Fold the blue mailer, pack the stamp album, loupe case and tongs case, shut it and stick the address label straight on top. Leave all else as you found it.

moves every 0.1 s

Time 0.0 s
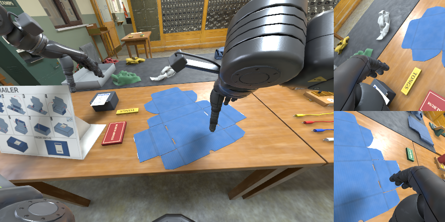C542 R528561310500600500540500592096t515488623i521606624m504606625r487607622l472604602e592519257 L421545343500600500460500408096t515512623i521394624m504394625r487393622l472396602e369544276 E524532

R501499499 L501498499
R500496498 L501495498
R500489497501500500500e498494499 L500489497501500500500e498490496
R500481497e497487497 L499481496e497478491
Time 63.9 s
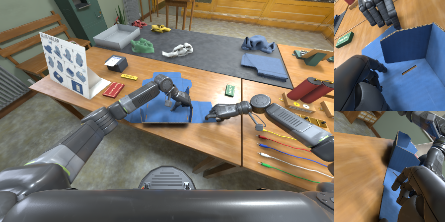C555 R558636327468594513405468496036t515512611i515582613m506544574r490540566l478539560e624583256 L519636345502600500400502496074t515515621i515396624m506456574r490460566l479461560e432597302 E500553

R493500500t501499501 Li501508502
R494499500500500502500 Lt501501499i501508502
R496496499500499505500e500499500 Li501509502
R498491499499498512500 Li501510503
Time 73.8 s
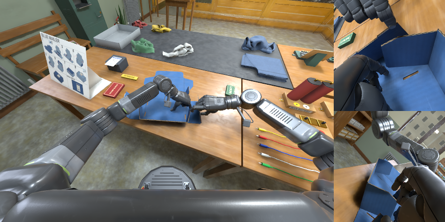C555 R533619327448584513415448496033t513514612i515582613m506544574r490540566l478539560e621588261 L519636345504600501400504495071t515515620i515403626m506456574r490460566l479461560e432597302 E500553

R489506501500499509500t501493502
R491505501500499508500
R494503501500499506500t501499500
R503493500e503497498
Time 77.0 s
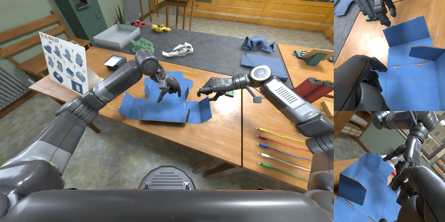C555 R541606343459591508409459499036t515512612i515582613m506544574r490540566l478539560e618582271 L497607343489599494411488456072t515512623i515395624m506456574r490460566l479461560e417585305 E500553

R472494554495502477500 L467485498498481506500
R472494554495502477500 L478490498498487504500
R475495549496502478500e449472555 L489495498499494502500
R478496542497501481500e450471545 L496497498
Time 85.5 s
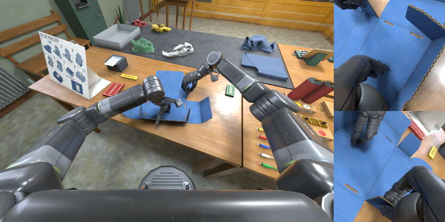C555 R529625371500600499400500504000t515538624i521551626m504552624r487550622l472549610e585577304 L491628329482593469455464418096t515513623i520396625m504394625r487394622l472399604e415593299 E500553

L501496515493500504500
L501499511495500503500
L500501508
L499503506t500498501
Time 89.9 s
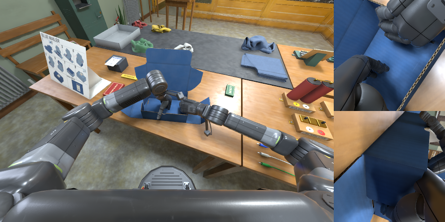C555 R525631350505558582400503505000t515538624i521551626m503551624r487549622l472549609e612596271 L492629336481592466456461419096t515509624i520396625m504390624r487394622l472397603e419591303 E500553

Lt499498500
Lt499499500m499485497
Lm500487497
Lm500488498
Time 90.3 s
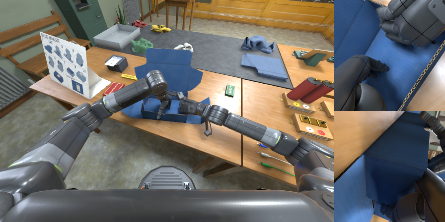C555 R525631350505558582400503505000t515538624i521551626m503551624r487549622l472549609e612596270 L492629336481593467456462419096t516510623i520396625m502386623r487394622l472397603e419591303 E500553

Lm501491499
Lt498498500m502494500
Lm502498501
Lm502501501
Lm503503502
Rm501495498r502493496 Lm503505502
Lt498498500m503507503
Lm503509503
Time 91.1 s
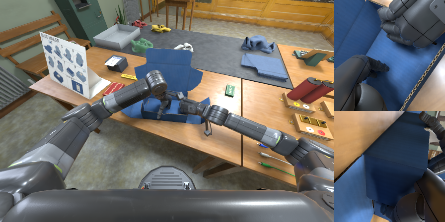C555 R525631350505558582400503505000t516538624i521551626m504551625r487549622l472549609e611596270 L492629337481593468456463418096t516509623i520396625m503384623r487394622l472397603e419592303 E500553

Lm503510504
Lm503512504
Lt497498501m503514505
Lt497497501m503516505
Lt497496501m503517504
Lm503518504
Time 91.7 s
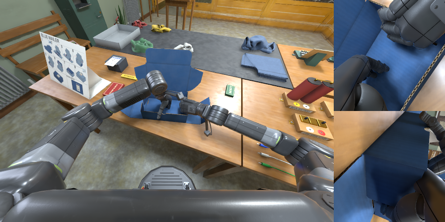C555 R525631350505558582400503505000t516538624i521551626m504551625r487549622l472549609e611596270 L492630337481593468456463418096t516511623i520396625m505393625r487394622l472397603e419592303 E500553

Lt497496501m502515503
Lm500510502
Lm500505502
Lm499501501
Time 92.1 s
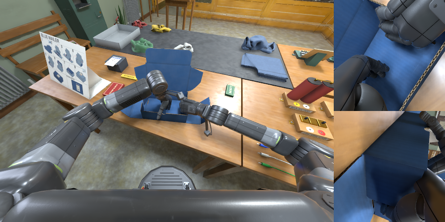C555 R525631350505558581400503505000t516538624i521551626m504551625r487549622l472549609e611596270 L492630336480592466456461419096t515512623i520396625m506402626r487394622l472397603e420591303 E500553

Lm499499501
Lm499498501
Lm499496500
Lm498495500
Lm498494500
Lm498493500
Lm498491500
Lm498490500
L497508499t499497500m498489499
L496503497m498488499
L496494494m498487499
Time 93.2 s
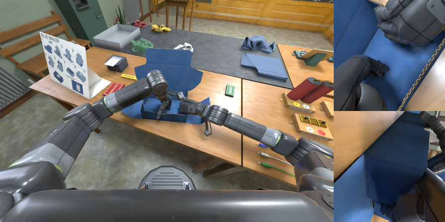C555 R525631350505558581400503505000t516538624i521551626m504551625r487549622l472549609e611596270 L492629336480592465455460420096t514508623i520396625m504398626r487394622l472397603e420591303 E500553

L497478493t500501500m498487498e499488506
L498461493t501503500m498492498
L497452496500502499500t501504500m501503500
L494453499502504497500t501503500m501507501e492475508
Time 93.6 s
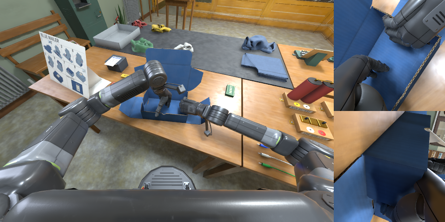C555 R525631349505558581400503505000t516538624i521551626m504550625r487549622l472549609e612596269 L491617333480591464455459421096t514511623i520396625m502387624r487394622l472397603e419586305 E500553

L487461503505509494500e477474503
L480473505507514490500e465484493
L474484506509518487500m501501500
L471489507510520485500
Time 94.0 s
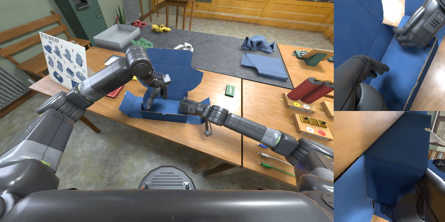C555 R525631349505558581400502505000t516538624i521551626m504550625r487549622l472549609e611596270 L484605335486596476437473427096t515513623i520396625m504393625r487394622l472397603e407579303 E500553

L470492508511520485500
L470493508511521485500
L470493509512521485500
L470493509512521485500
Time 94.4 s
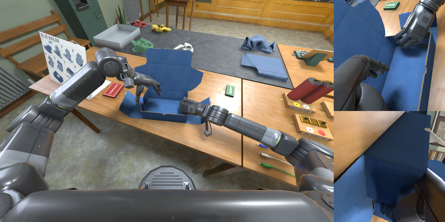C555 R525631350505558581400503505000t516538624i521551626m504550625r487549622l472549609e612596270 L473602339503600494415499447096t515512623i520396625m504393625r487394622l472397603e391582291 E500553

L472494509511520485500
L474494508510518486500
L480496506508514490500
L486497505506510493500
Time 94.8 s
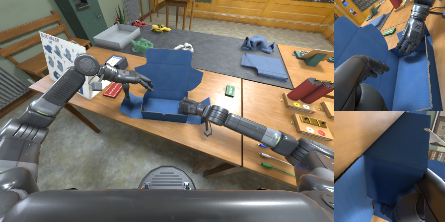C555 R525631350505558581400503505000t516538624i521551626m504550625r487549622l472549609e612596270 L464599343522598505407522471096t515512623i520396625m504393625r487394622l472397603e383585282 E500553

L488499505503508493500
L486500507501507492500
L478501511501510487500
L470502515501514482500
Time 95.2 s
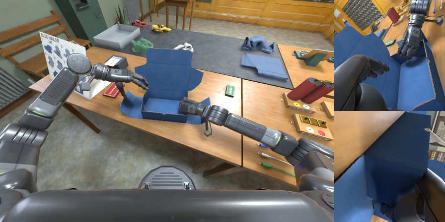C555 R525631350505558581400503505000t516538624i521551626m504550625r487549622l472549609e612596270 L457599346535594505408535483096t515512623i520396625m504393625r487394622l472397603e383587279 E500553

L464503518501516478500
Rt505528487i498483493m501495497 L464504519502516478500
L465512517502514481500
L468521513501511486500
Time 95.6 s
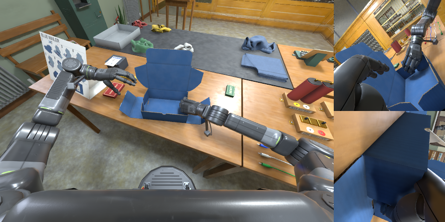C555 R525631350505558581400503505000t516538624i520551626m505550624r487549622l472549609e612596270 L443601352562579497421562503096t515512623i520396625m504393625r487394622l472397603e390591284 E500553

L478532507501506493500
L489540503
L504542499500501500500
L516538498
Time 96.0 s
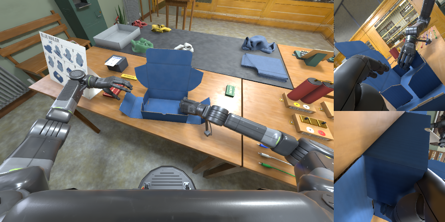C555 R525631349505558581400503505000t516538624i520551626m505550624r488549622l472549609e612596269 L438616354567574494426567507096t515512623i520396625m504393625r487394622l472397603e396594287 E500553

L526531498e509512498
L529523497e507511497
L525513497
L518505498
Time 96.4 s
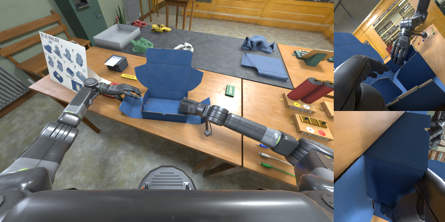C555 R525631349505558581400503505000t516538624i520551626m505550624r488549622l472549609e612596269 L448626353567574493426567507096t515512623i520396625m504393625r487394622l472397603e399599287 E500553

L512498499500500501500
L508493499
L506488499500500501500e499502498
L505484499500500502500e498501498
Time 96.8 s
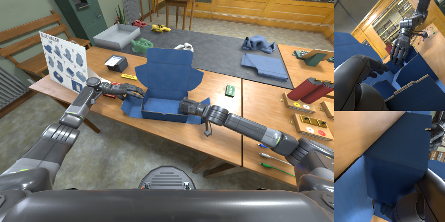C555 R525631349505558581400503505000t516538624i520551626m505550624r488548622l473548609e612596269 L452624353566575493425566507096t515513623i520396625m504393625r487394622l472397603e399599286 E500553

L508480499500500502500e497499499
L511477499501500502500t501498501e496496499
L516476498501500503500t501496501
Rt504528487r501496498 L520476498500500503500t501494502
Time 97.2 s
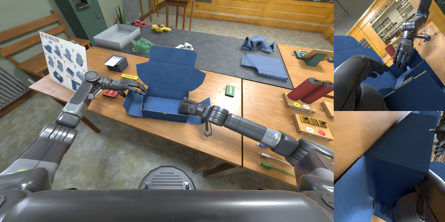C555 R525631349505557582400503505000t516538624i520551626m505550624r488547621l473547609e612596269 L456615352563578494423563508096t515518621i520396625m504393625r487394622l472397603e398598286 E500553

L525479498500500502500t501492502
L528480498500500502500t500491503
L528485497500500502500t500490503
L526488497500500502500t499491502
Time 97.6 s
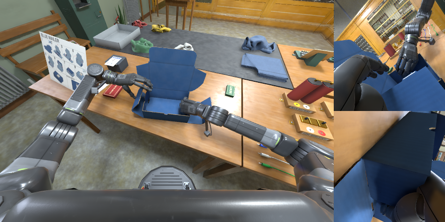C555 R525631350506557582400503505000t516538624i520551626m505550624r488547621l473547609e612596269 L465608352559580494420560508096t516514622i520396625m504393625r487394622l472397603e399597287 E500553

L520494497t499492502
L512496499
L491502501t499496501
L471507503500500497500t499497500
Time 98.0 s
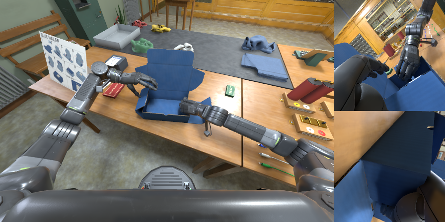C555 R525631350506557582400503505000t515538624i520551626m505550624r488548621l473548609e611597269 L469606351558581494419559508096t516508624i520396625m504393625r487394622l472397603e400598288 E500553

L461515503500500496500t499500499
L462521503500500496500
L467527503500500496500
L473531502500500496500t500503500e500502499
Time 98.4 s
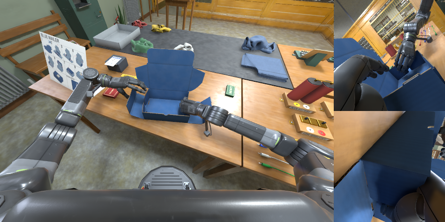C555 R525631350506557582400503505000t515538624i520551626m505550624r488548621l473548609e612596269 L454614353563577494423563507096t515508623i520396625m504393625r487394622l472397603e398598286 E500553

L486533501499500497500t500504500e504504500
L497530500499500497500e508506501
Ri500484493r500497498 L503520499
hold
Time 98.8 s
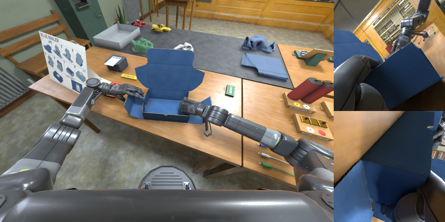C555 R525631350506557582400503505000t515538624i519550626m505550624r488548621l473548609e612596269 L451626353567574493426567507096t515512623i520396625m504393625r487394622l472397603e400600286 E500553

L501500499
hold
hold
hold
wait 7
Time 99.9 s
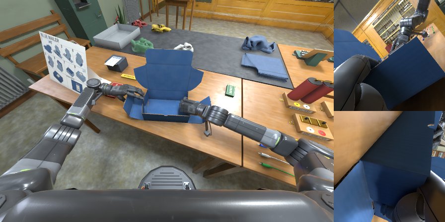C555 R525631350506557582400503505000t515538624i518550625m505550624r487548621l473548609e612596269 L451626353566575493426567507096t515512623i520396625m504393625r487394622l472397603e400600286 E500553

L510499495500498500500
L519497491500497500500
L519490491
L513483495
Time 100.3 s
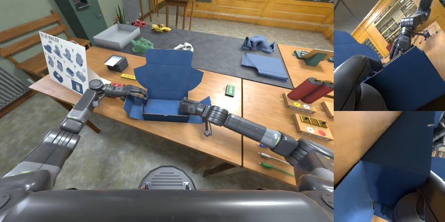C555 R525631350506557582400503505000t515538624i518550625m505550624r487548621l473548609e612596269 L457624350566575495425566505096t515512623i520396625m504393625r487394622l472397603e399603282 E500553

L510481499500499498500
Rt505530487m499496498r501497499 L510482500500499496500
L511484499500500494500
L512485498500501494500
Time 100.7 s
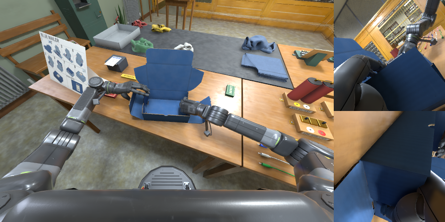C555 R525631350506557582400503505000t515537625i518550625m504550624r487548621l473548609e612596269 L461617350570571495429571504096t515513623i520396625m504393625r487394622l472397603e399604282 E500553

Rm500498499 L513486499500500493500
L514488499500500493500
L514491499499500493500
L515492498499500494500t501498500
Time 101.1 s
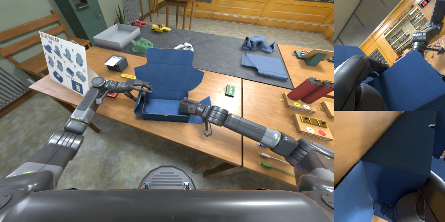C555 R525631350506557582400503505000t515538625i518550625m503550624r487548621l473548609e612596269 L467612350577564495436577504096t515514622i520396625m504393625r487394622l472397603e402605282 E500553

L515494498499500494500
L513495499500500494500t501496501
L509497499500500495500t501496501
Lt501495501
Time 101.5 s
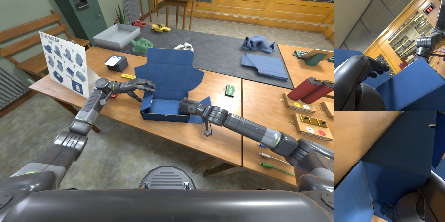C555 R525631350506557582400503505000t515538625i518550625m503550624r487548621l473548609e612596269 L471611349581559495441581504096t515512622i520396625m504393625r487394622l472397603e405608282 E500553

Lt501494501
hold
Lt501497501
Li501497499m500508500r500505500l500506503
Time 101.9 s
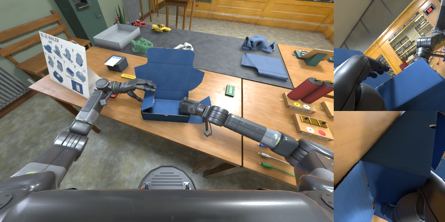C555 R525631350506557582400503505000t515538625i518550625m503550624r488548621l473548609e612596269 L471611349581559495441581504096t515510623i520396625m504394625r487394622l472397603e405608282 E500553

Li501504501m499516501r500514503l498509505
L501499500i502516504m499516501r498516503l496514506
Li502516504m498510503r497516502l497514505
Li501516502m499509502r498516500l498515504
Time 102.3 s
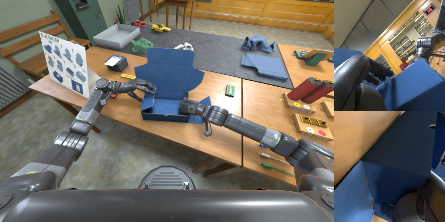C555 R525631350506557582400503505000t515538625i518550625m503550624r488548621l473548609e612596269 L471611349581559495441581504083t516510623i523412629m503411627r485413625l468415611e405608282 E500553

Li500516501m500510502r500516499l499515503
Rt505530486r500498499 Li499516500m501512500r502515498
Li499516499m501512500r502513498l500506500
Li499512498m500512499r502512499l500501500
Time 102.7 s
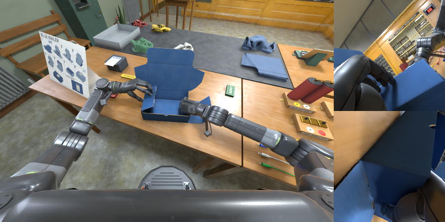C555 R525631350506557582400503505000t514538624i518550625m503550624r487548621l473548609e612596269 L471611349581559495441581504065t516509623i522432629m503426628r487433623l468428613e405608282 E500553

Li499511498m500512499r501511499l500501500
Li499511497m500512498r501508499l501504500
Rl499500500 Li499511497m501511498l501503500
Li500508497l501502500
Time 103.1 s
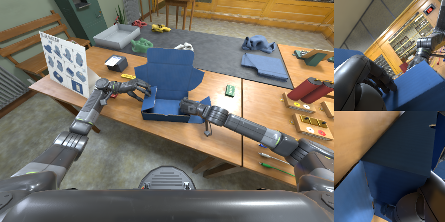C555 R525631350506557582400503505000t514538624i518550625m503550624r487548621l472548609e612596269 L471610349581559495441581504051t516509623i521445625m504441626r488442622l468430613e405608282 E500553

Li500504498l501502499
Li501498499
L503501499501500506500i501494500l501502499e494494501
L508504499501500516500i500495501l502504499
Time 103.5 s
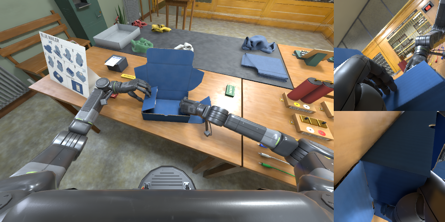C555 R525631350506557582400503505000t514538624i518550625m503550624r487548621l472548609e612596269 L472611349577563495437577504050t516508623i522444624m504442626r488442622l470433612e404607282 E500553

L510505499501500521500m500501499l502505499
L511506499501500521500i500500501l502505499
L510506499502500520500m499501499l501504498
L510508499502500520500m499500500l501503499
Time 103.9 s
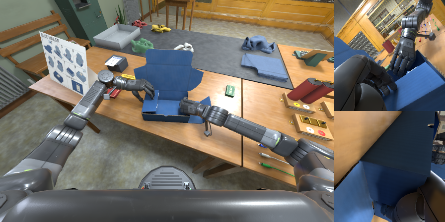C555 R525631350506557582400503505000t514538624i518550625m503550624r487549622l472548609e612596269 L475615349555583496417555506050t516508623i521443625m504444624r488442622l472440610e401602285 E500553

L509509499501500520500m499499502
L509510499501500520500m500498503
L508511499501500519500
L508513499501500519500
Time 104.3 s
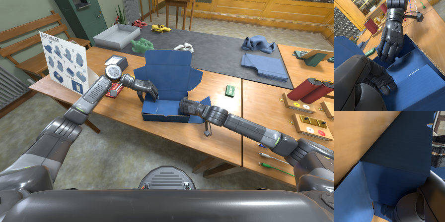C555 R525631350506557582400503505000t514538624i518550625m503550624r487549622l472548609e612596269 L477620349530595498405530506051t516509623i521443625m503442627r488442622l472441610e401596290 E500553

L507514499502500519500
L506513499502500517500e505489512
L505512499501500514500
L504510499500500511500m501501497
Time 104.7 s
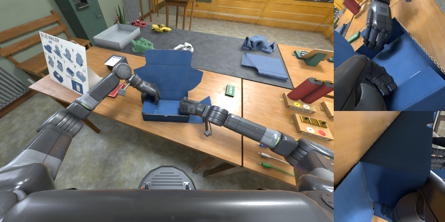C555 R525631350506557582400503505000t514538624i518550625m503550624r487549622l472548609e612596269 L477624349507600500400507506051t517509623i521443625m504442627r488442622l472441610e403592295 E500553

L504507499500500506500
hold
Rm501498499r501498499l499500500 Lm501502498
Li499501500m500503499
Lm500504500
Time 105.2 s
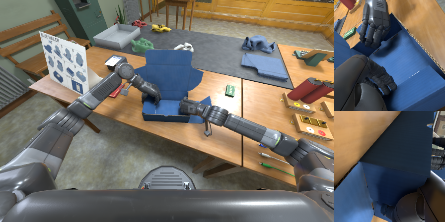C555 R525631350506557582400503505000t514538624i518550625m504550624r487549622l471549609e612596269 L477625349503600500400503506051t517509623i521443625m505443624r488442622l472441610e404591296 E500553

L502504498499501500500t498488502i499503499m499499501r500504500l500504500
L500507499499501502500t499472503i500510496m500501499
L498510499500500503500t500457500i499516493m500505497
Rt506531486m500497499l500499500 L496510499500500502500t502458498i499517492m500506497
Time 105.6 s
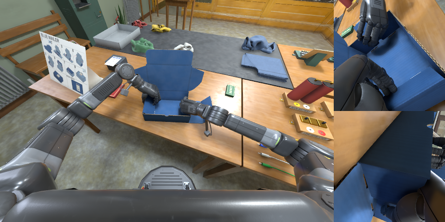C555 R525631350506557582400503506000t514537625i518550625m504550624r487549621l471549609e612596269 L476627349500600500400500506033t516495626i520450623m504445623r488446622l472444610e404591296 E500553

Ri501484493l502499500 L495509499t502466496i499515493m500506498r500502500l500502500
R499502499 L495509499500501500500t502469495i500516493m500505499r500504500l500503500
L493510499501500499500t503461489i498524490m501515497r500507500l500506500
Ri499485494m500497498r500498499 L492510498503500499500m501515497
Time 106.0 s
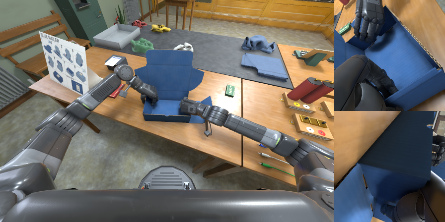C555 R525631350506557582400503505000t515539624i521551626m504551625r487549622l472549610e612596269 L473628350499600502400499506017t516484625i521452624m504452623r488450622l472448610e402591295 E500553

L492509498504501499500t503465489i497523488
L493509498504501499500m501511494
Ri500482493l500499499 L492510498504500499500
L491511498505500499500
